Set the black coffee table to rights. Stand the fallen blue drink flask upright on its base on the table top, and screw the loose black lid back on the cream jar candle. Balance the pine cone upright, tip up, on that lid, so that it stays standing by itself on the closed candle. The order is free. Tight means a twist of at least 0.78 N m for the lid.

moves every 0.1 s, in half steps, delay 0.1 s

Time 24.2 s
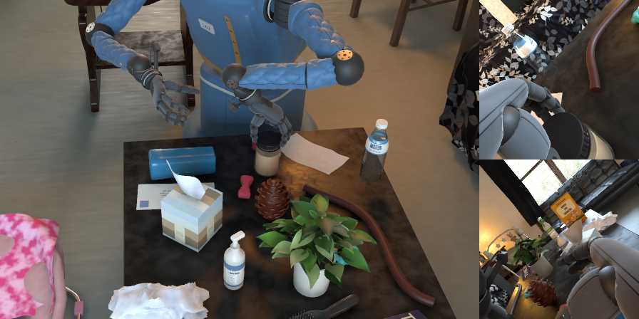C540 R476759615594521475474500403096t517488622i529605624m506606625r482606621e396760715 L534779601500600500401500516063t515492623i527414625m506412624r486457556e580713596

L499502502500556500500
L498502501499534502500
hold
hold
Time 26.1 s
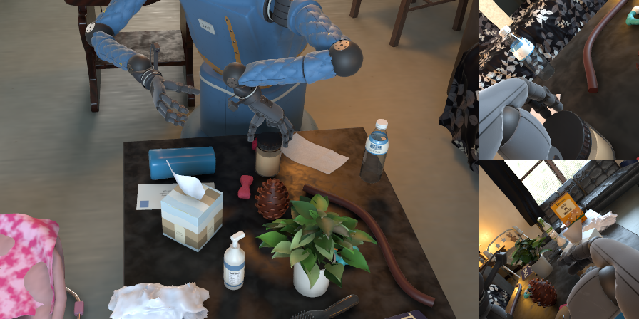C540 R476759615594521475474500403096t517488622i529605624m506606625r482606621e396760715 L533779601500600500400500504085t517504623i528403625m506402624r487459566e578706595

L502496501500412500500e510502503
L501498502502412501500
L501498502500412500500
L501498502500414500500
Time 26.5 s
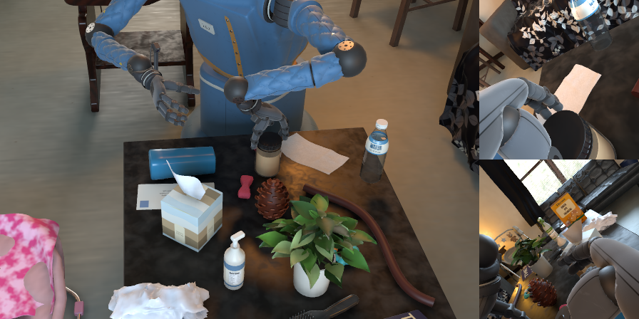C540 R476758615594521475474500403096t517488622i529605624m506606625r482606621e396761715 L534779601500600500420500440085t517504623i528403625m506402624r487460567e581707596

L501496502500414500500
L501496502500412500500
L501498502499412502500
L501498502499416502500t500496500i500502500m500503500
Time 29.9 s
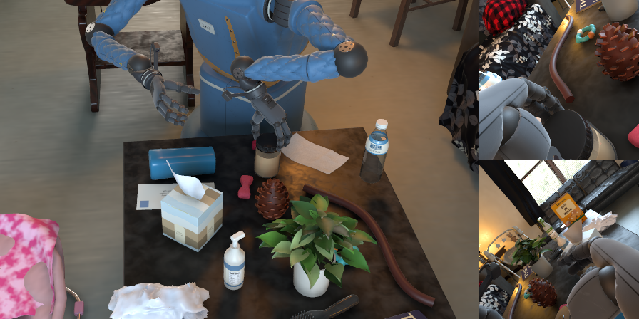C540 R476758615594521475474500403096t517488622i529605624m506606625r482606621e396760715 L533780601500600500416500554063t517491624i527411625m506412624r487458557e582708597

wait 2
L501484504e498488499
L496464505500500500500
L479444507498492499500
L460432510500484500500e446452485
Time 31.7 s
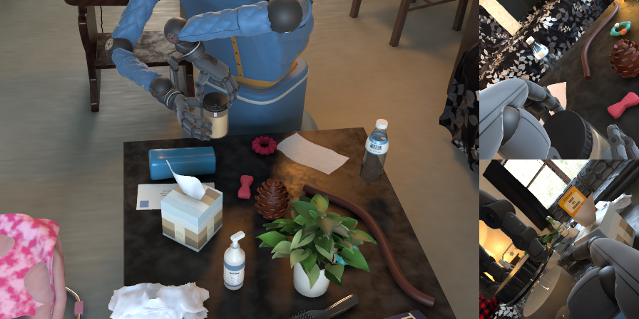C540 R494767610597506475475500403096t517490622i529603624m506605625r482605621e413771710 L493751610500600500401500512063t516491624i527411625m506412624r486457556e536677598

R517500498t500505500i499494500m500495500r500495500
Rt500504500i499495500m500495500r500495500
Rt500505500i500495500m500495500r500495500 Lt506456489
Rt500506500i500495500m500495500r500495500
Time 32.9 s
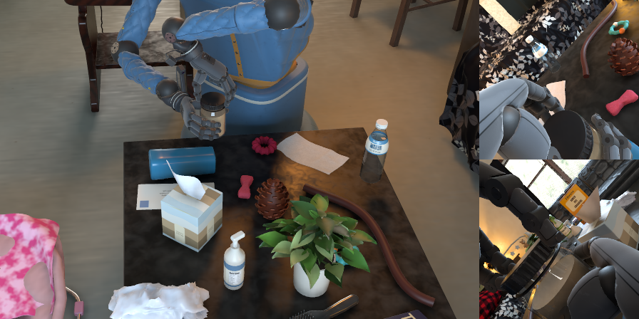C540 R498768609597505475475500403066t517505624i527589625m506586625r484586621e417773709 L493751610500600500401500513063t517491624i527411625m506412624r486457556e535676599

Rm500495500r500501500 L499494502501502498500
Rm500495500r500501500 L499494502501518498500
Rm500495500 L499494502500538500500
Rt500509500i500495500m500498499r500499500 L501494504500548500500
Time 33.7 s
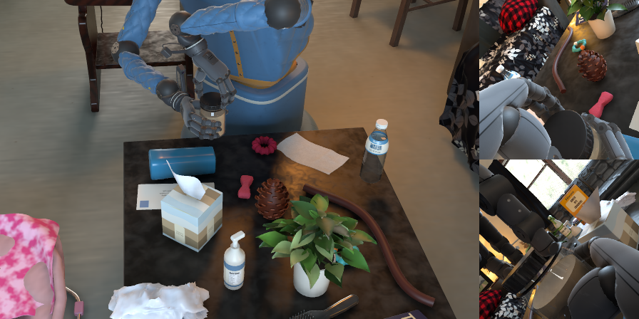C540 R498768609597505475475500403053t516513623i527584624m506581625r484584621e417773710 L492752610500600500416500554063t518491624i527411625m506412624r486457556e537675599

Rt504535492r501492499
hold
hold
L501492502498522499500
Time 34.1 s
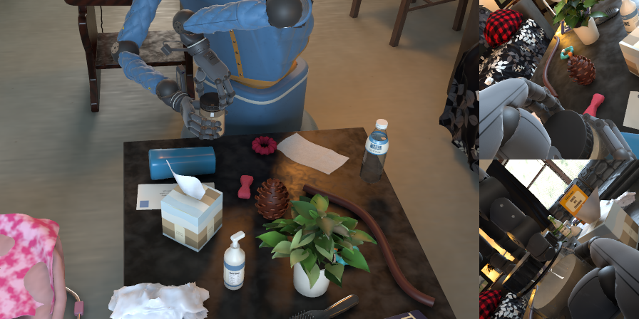C540 R498768609597505475475500403051t517513622i527583624m506580624r484583621e417773709 L492752610500600500419500559063t518491624i527411625m506412624r486457556e537675599

L501492502498544499500
L501494504498550499500
L499494504500546500500e519496499
L499492502500530500500
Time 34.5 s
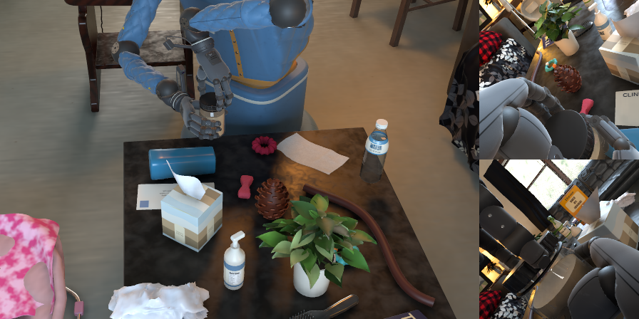C540 R497768609596505474474500403052t517513623i527582624m506580624r484582621e417773710 L493752610500600500436500577063t521492624i527411625m506413624r486457556e540675599

L499492502498514499500t497456488i498524498m500521496
hold
hold
L499494502498530499500t495456488i498524498
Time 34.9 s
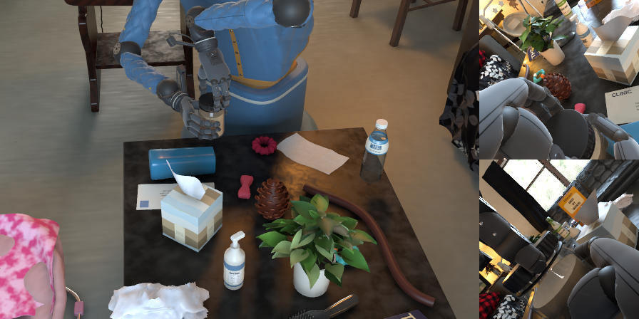C540 R497768609596505473473500404052t517513623i527583624m506580624r484582621e418774711 L493752611500600500446500584063t523491624i527411625m506413625r486457556e541674599

L499494504498552499500
L499492504500540500500
Lt493457488i499525498
L497492503498510499500
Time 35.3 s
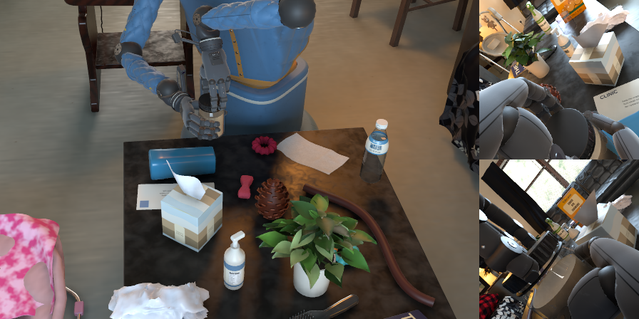C540 R497768608596505472472499404052t518513623i527582624m506580624r484582621e419775711 L493752611500600500465500594063t524491624i527410625m506413625r486457556e545675598

Lt491457488i499525498m500522495
Rt502527496i499485500m500489498r500495500 L499492502498506501500
Rt500509499i500495500m500496499r500498500 L499492502499496502500t490457488i499525498
Rt500499500i500499500m500501500r500501500 L501492504500488500500t490457488i499525498
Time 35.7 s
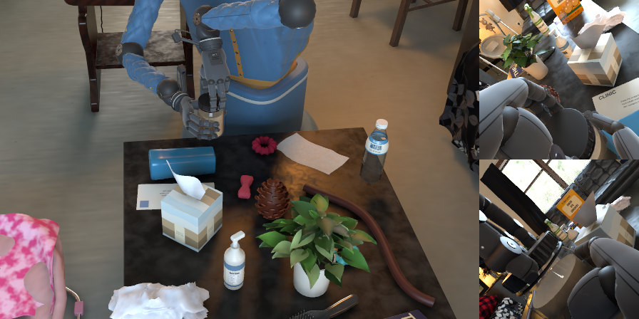C540 R497768608596505471471499404052t518513623i527583624m506580624r484582621e420776712 L492752610500600500465500594063t523491624i527410625m506413625r486457556e545675598

Ri500500499m500501500r500501500 L499492504498492499500i499525498
Rt500499500i500501500m500502500r500502500 Li499524498
Rt500499500i500501500m500503500r500503500 L501494502t503458490i499523498m500525495
Rt500497500i500504501m500507500r500505500 Lt507458490i499523498m500525494
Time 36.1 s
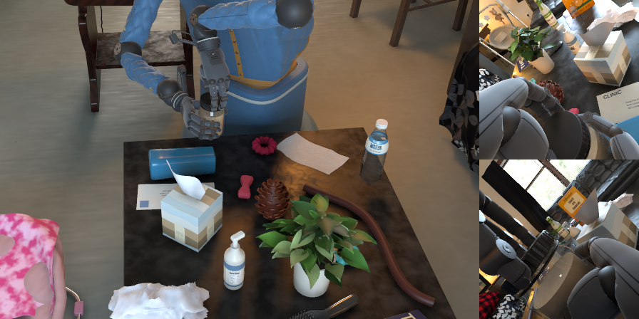C540 R498768609596505473473500404058t518509623i527585623m506581624r484584621e418774711 L492752611500600500458500591063t509490623i527412625m506411625r486457556e543675598

R501494502500498500500t499490501i501510501m500512500r499510500
Rt499483500i502516500m500515500r499513500 L501494502t509458490i499523498
Rt500481498i501512500m500517500r499513500
R499496504t500485497i501507500m500514500r499513500 L504494501t510458490i499523498
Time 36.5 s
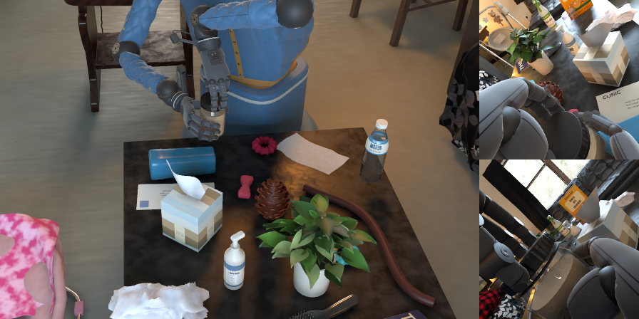C540 R498768609596506474474500403087t517494623i528600624m506596624r483597621e417773710 L492752611500600500459500591063t509490623i527412625m506411625r486457556e544675598

R485492508t500495499i500504499m500508500 L519494497
R470488512 L539494492t510457490i499523498e542504497
R461486512t500503501 L559498487500494500500e561510496
R459484512 L569504483500488500500e569516496
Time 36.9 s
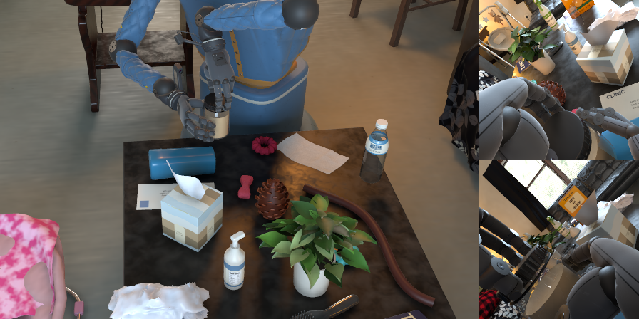C540 R493767610597506475474500403096t517486621i529602625m506607625r482607621e412771711 L498752609500600500459500591063t513491623i527412625m506412625r486457556e553676598

R463484513 L562514486500482500500e551520497
R472486511 L548520492500474500500
R484492506 L541522495501470498500t507456489m500523495
L539524494501470498500
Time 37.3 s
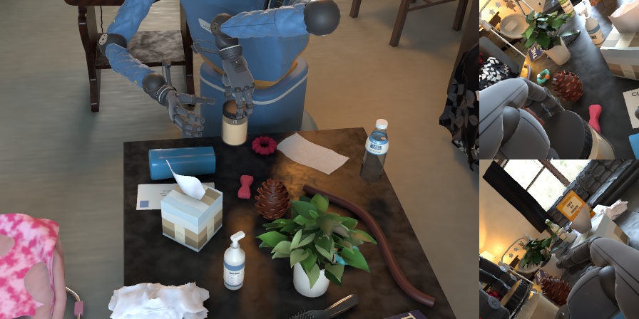C540 R486765612597506474474500403096t517487622i529602625m506607625r482607621e406768713 L510756606499600500447500585063t514491623i527412625m506412624r486457556e561679597

L539522492498472499500
L539522492498472499500
L539522494500470500500
L539522494500470500500t507456489
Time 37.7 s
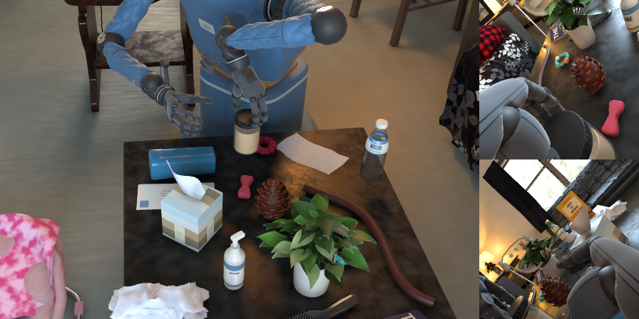C540 R486765612597506475475500403096t517487622i529602625m506607625r482607621e405767713 L519762604500600500430500571063t515491623i527412625m506412624r486457556e566684596

L539522494500472500500
L539522494500472500500e522520502
R501496504 L537524493501472498500e520516501
L535524493498474499500
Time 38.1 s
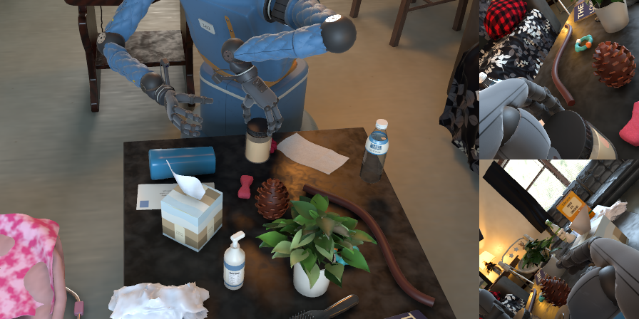C540 R486765612597506475475500403096t517487622i529602625m506607625r482607621e405767713 L527768602500600500416500554063t516491624i527411625m506412624r486457556e572689596

L526524497498480499500
L516528500500488500500
R499496502 L506524500500494500500
L502520501
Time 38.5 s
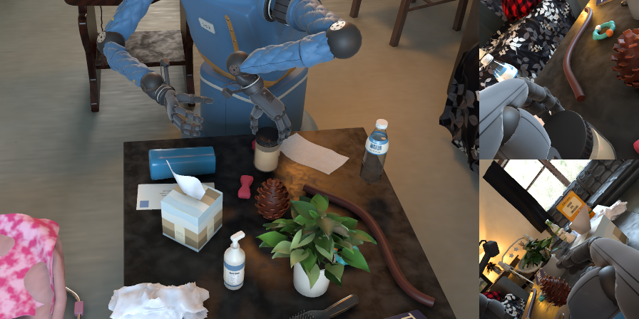C540 R486765612597506475475500403096t517487622i529602625m506607625r482607621e405766713 L533776601500600500408500540063t517491624i527412625m506412624r486457556e576694596

L499514502
L499506502
L499500502
hold
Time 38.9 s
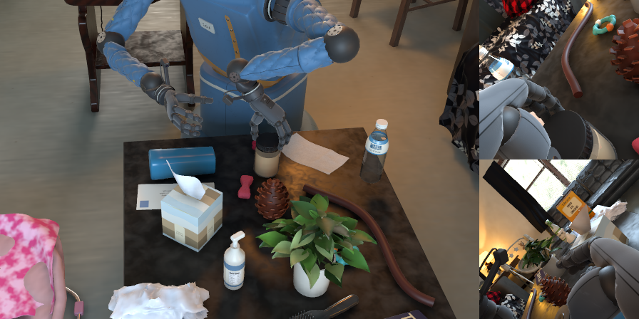C540 R486764612597505475475500403096t517487622i529602625m506607625r482607621e405766713 L533780601500600500408500539063t517492624i527412625m506413624r486457556e574696595

hold
L501496502t505464493i499519499m500518497
Lt502486499i499507500m500507499
Lt500501500i500499500m500499500
L499496502i500499500
Lt499501500i500498500m500498500
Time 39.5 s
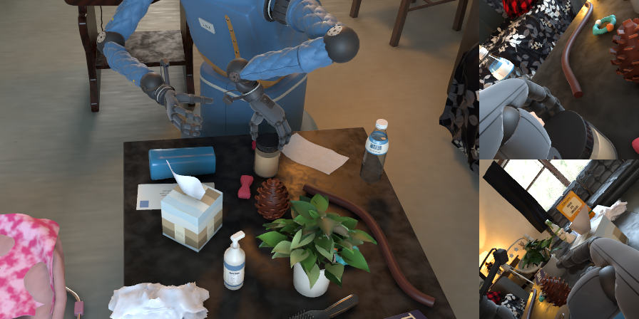C540 R486765612597505475475500403096t517487622i529602625m506607625r482607621e405766713 L533780601500600500408500539066t517493623i527411625m506412624r486457556e574696595

Lt500501500i500498500m500498500
Lt500504499i500495500m500495500r500500501
Lt500511499i501490500m500490500r500501505
Lt500511500i501490500m500489500r500502507
Lt500504500i500497500m500498500r500502507
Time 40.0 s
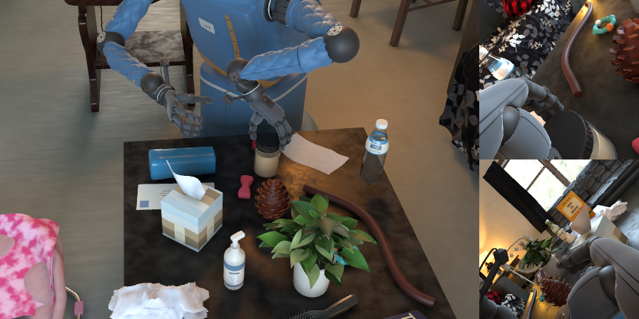C540 R486765612597505475475500403096t517487622i529602625m506607625r482607621e405766713 L533780601500600500408500539079t517499623i528403625m506405625r487458558e574696595

R499486498501500504500 L501480502t500503500i500497499m500497500r500501505
R494472492503502511500 L501456502t500506499i500495498m500493500r500501504
R488462484507500521500 L508440486493496502500t500508499r500500502
R479462478509498527500 L517438459484492504500r500500501
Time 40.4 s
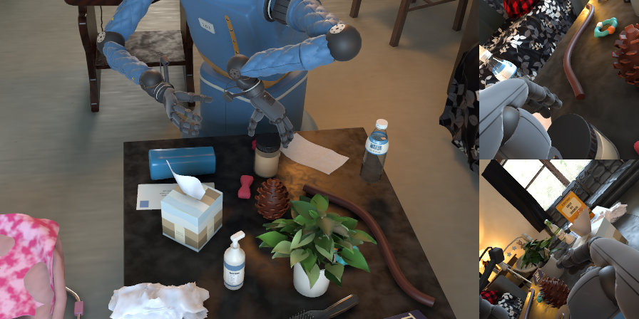C540 R485762611596510474474500403096t517487622i529602625m506607625r482607621e405766712 L533775601500600500408500539094t517508623i529396624m506398625r487460565e576695596

R476468473508494531500 L523454444478486506500
R474486474508488531500 L523478440471484507500e534518513
R471500476508484531500e453388446 L515498446467482506500
R467512477506482531500 L506508456465482505500
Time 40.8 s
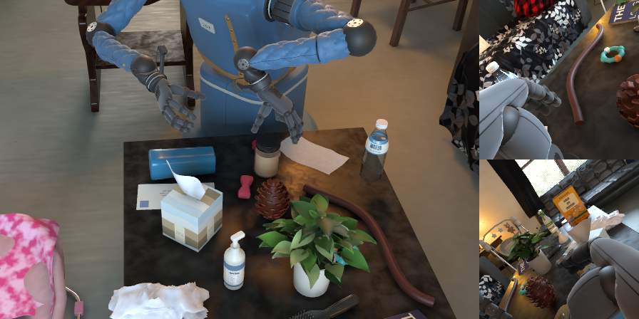C540 R479758605592535482480502402096t517487622i529602625m506607625r482607621e395745700 L538767587496598481404501529096t517513622i529393623m506393625r487460566e587696600

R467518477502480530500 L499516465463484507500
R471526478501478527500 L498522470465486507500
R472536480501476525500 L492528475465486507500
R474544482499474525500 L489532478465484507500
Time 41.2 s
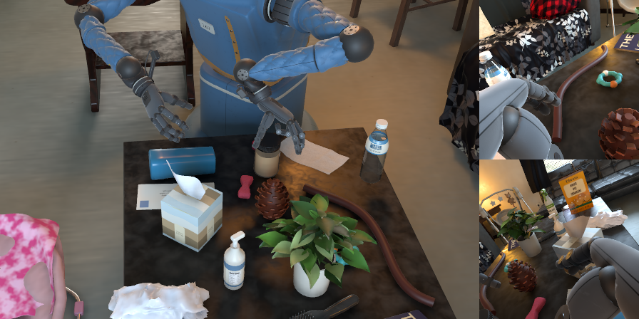C540 R473763600585552495493501400096t517487622i529602625m506607625r482607621e394735694 L538770579495591459402503518096t517513622i529393623m506393625r487460566e584698599

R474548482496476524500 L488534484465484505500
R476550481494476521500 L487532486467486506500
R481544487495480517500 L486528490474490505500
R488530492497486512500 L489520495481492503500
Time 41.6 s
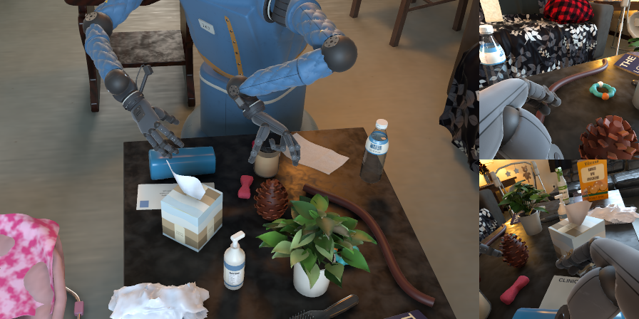C540 R466775596574566509512500401096t517487622i529602625m506607625r482607621e402740689 L535778574497577436400501506096t517513622i529393623m506393625r487460566e572703594

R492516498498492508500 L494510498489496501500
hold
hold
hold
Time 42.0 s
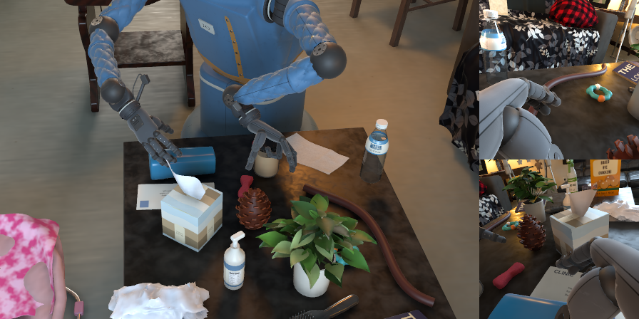C540 R464780594570570514519500402096t517487622i529602625m506607625r482607621e406741686 L534781573499571429400500502096t517513622i529393623m506393625r487460566e567706592

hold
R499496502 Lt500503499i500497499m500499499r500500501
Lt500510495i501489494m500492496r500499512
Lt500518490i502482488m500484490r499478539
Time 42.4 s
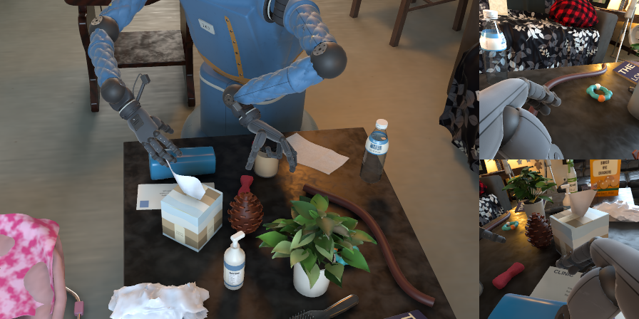C540 R464780594569571514519500402096t517487622i529602625m506607625r482607621e406741686 L534781573499571430400500502096t517513622i529393623m506393624r487460567e567706592

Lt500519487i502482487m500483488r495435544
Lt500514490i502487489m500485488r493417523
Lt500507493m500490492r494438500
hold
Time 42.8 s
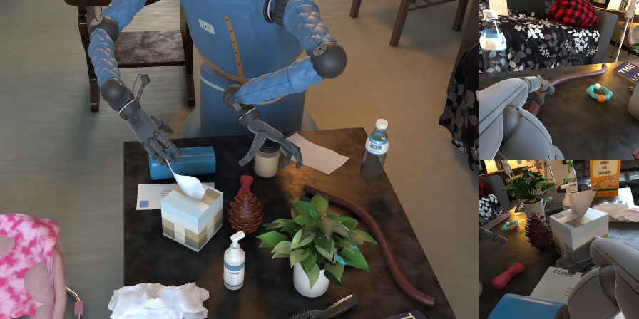C540 R464780594569571513519500402096t517487622i529602625m506607625r482607621e406741686 L534781573499571430400500502096t516534609i531373609m506374612r483402616e567706592

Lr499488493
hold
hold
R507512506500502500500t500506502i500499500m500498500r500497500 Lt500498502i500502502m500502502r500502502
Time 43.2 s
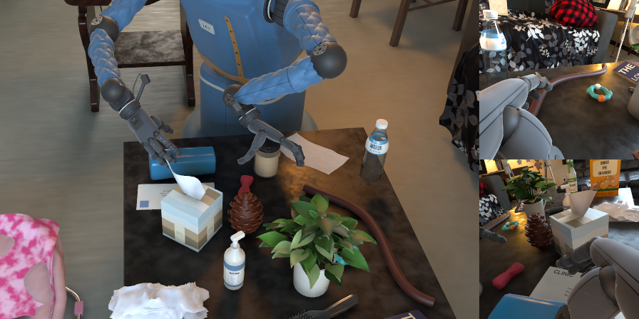C540 R464780594569571513519500402096t517487622i529603625m506607625r482607621e406741686 L534781573499571430400500502096t516536607i532370606m506369608r480370604e567706592

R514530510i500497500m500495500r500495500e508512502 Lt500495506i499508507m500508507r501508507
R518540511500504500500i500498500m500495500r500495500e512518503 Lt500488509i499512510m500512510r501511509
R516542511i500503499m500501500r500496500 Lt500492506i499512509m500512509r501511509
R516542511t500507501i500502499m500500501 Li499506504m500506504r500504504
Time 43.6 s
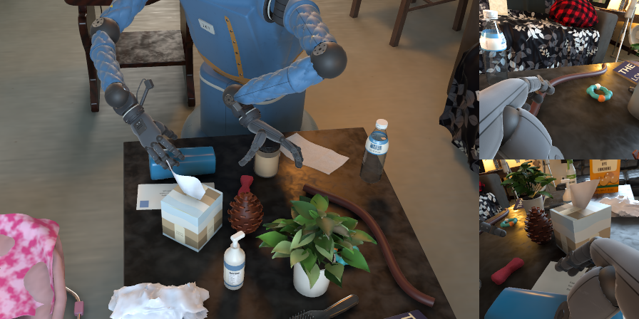C540 R467787596570571512517500401090t517493624i528596626m506602624r482602621e408744687 L534781573499571430400500502096t517528614i531379615m506378616r481379612e567706592

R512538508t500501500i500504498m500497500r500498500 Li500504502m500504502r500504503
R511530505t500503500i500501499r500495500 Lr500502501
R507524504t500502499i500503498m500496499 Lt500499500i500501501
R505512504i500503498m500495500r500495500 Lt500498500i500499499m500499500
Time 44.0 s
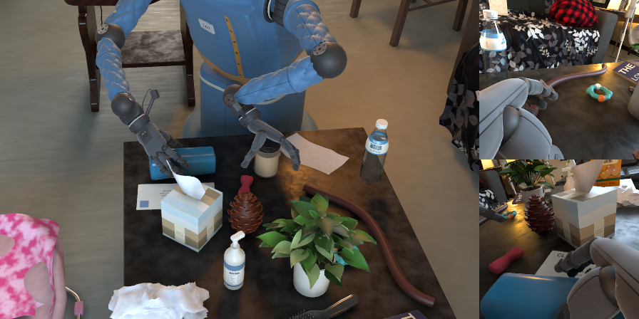C540 R470795597570571512517500401085t517496624i528595627m506601625r483599621e411748688 L534781573499571430400500502096t517525616i530385618m506383619r481383616e567706592

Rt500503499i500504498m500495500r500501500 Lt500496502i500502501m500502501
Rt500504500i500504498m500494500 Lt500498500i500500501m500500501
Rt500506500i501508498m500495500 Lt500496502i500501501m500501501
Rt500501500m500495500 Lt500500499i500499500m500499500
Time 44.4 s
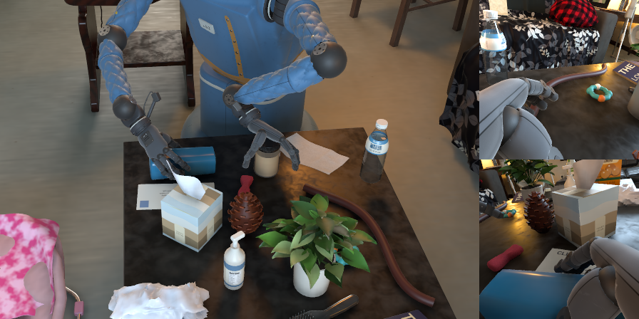C540 R470796596569571512517499401077t517501623i528594627m506595624r483597621e412749688 L534781573499571430400500502096t517522617i530385618m506384620r481384616e567706592

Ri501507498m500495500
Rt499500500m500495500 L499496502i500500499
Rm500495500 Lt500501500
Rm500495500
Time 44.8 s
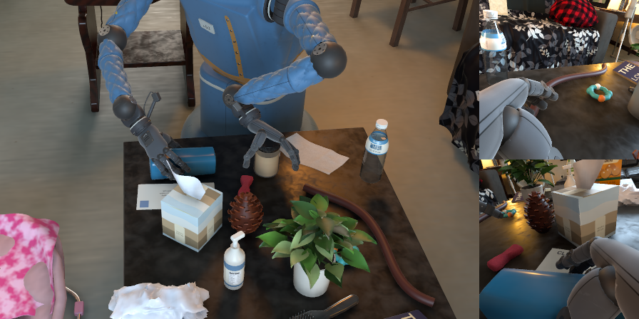C540 R470796596569571512517499401077t517501623i529601625m506588624r483598621e411749688 L534781573499571430400500502096t517520617i530385618m506384620r481384616e567706592

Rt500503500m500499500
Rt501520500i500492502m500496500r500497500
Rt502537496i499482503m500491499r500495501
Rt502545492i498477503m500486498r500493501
